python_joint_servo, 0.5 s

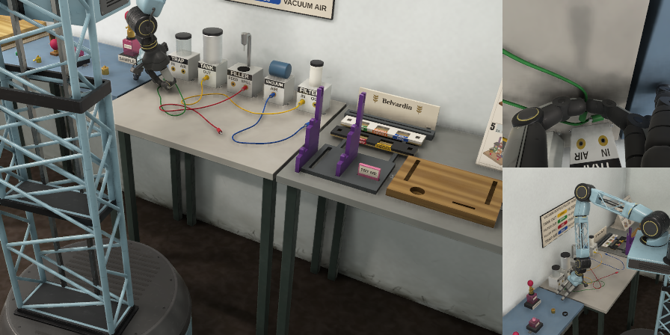R joints 19 75 21 121 28 -40 -107, 589 12 6, 35 -5 -94, 40 91 10, 0, tips 0 -12 157, 30 117 164, 0 8 160, -30 113 166. Torso joints 728. Camera -1152 -865 830, 82 25 -52, 31 -95 3
arm.servo_j([0.324, 1.301, 0.362, 2.114, 0.484, -0.692, -1.868])
arm.gripper.move(0.000)
arm.move_thumb(0.000, -0.012, 0.157)
arm.move_index(0.030, 0.117, 0.164)
arm.move_middle(0.000, 0.008, 0.160)
arm.move_ring(-0.030, 0.113, 0.166)
torso.move(0.728)

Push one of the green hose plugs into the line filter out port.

arm.servo_j([0.321, 1.305, 0.365, 2.122, 0.482, -0.705, -1.861])
arm.move_thumb(0.000, 0.004, 0.147)
arm.move_index(0.030, 0.108, 0.171)
arm.move_middle(0.000, -0.018, 0.142)
arm.move_ring(-0.030, 0.098, 0.176)
